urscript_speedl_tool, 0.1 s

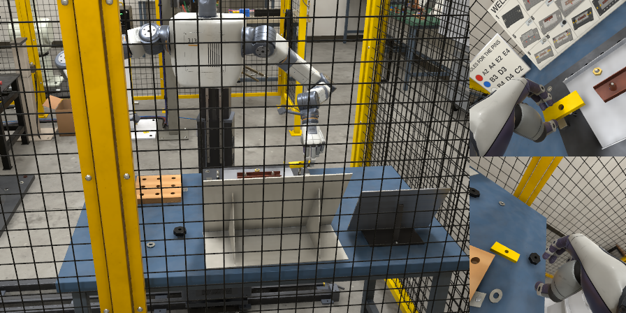R -453 789 1624, -2 97 -26, -9 -26 -96, 43, tips 15 18 124, 24 75 125, 6 76 126, -10 40 66, -21 39 60. L 263 798 1690, 0 100 0, -9 0 100, 22, tips 14 -28 124, 24 -65 125, 5 -65 125, -10 -43 56, -22 -42 51. Base. Camera 910, 0 42 91, 100 0 0

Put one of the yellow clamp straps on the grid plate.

speedl(in_tool([0.000, 0.000, 0.000, 0.00, 0.00, 0.00]), a=5) # right
rq_move(141) # right
set_thumb([0.000, 0.000, 0.000]) # right
set_index([0.000, 0.000, 0.000]) # right
set_middle([0.000, 0.000, 0.000]) # right
set_ring([0.000, 0.000, 0.000]) # right
set_little([0.000, 0.000, 0.000]) # right
speedl(in_tool([0.000, -0.001, 0.004, 0.03, 0.09, -0.01]), a=5) # left
rq_move(237) # left
set_thumb([0.000, 0.000, 0.000]) # left
set_index([0.000, 0.000, 0.000]) # left
set_middle([0.000, 0.000, 0.000]) # left
set_ring([0.000, 0.000, 0.000]) # left
set_little([0.000, 0.000, 0.000]) # left
set_base([0.000, 0.000, 0.00])
